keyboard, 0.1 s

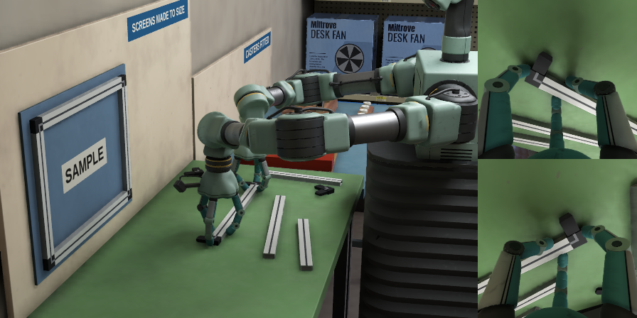R 33 718 1893, 1 100 3, 97 -2 22, 42, tips 0 -15 143, 44 24 147, -11 18 144. L -50 716 1605, -1 100 -3, -71 1 71, 54, tips 0 24 146, 49 -26 149, -21 -15 146. Base. Camera 1581, 0 32 95, 100 0 0

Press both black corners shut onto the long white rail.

R> d1 w2 x15 thumb 0 -1 1 index 5 3 4 middle 0 3 1 L> a1 s3 x31 thumb 0 7 0 index 4 -3 2 middle -6 -3 0
